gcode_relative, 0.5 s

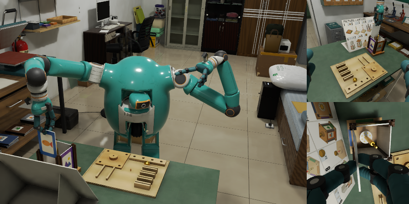R 543 -357 263, -7 3 -100, -90 43 8, 0, tips 0 -9 145, 12 6 146, -12 7 146. L 280 247 413, 59 -75 -29, -78 -62 2, 126, tips 0 75 145, 12 -74 147, -12 -74 147. Base. Camera 1618 30 873, -91 4 -40, 2 100 4

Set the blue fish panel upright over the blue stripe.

T1 G91 G1 X0.3 Y-0.3 Z-49.0
